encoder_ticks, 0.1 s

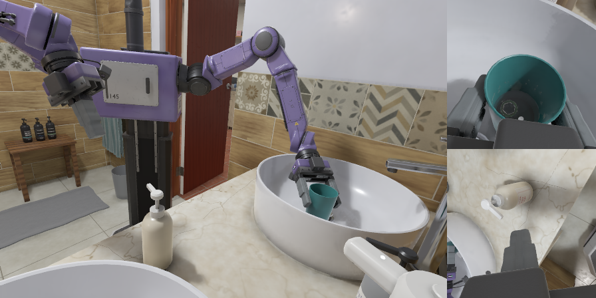R joints 123 19 65 91 105 55 -117, 549 60 271, 26 44 -86, -19 -85 -49, 0. L joints 143 47 -35 97 -87 49 14, 512 593 105, 87 0 -50, 0 -100 0, 70. Torso joints 708. Camera 1003 277 413, -94 9 -34, 6 99 8
3443,2259,2789,3079,3240,2675,719,0,3671,2580,1651,3153,1058,2604,2202,70,708

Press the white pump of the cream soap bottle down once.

3443,2259,2789,3079,3240,2676,719,0,3631,2622,1690,3125,1065,2597,2172,67,708
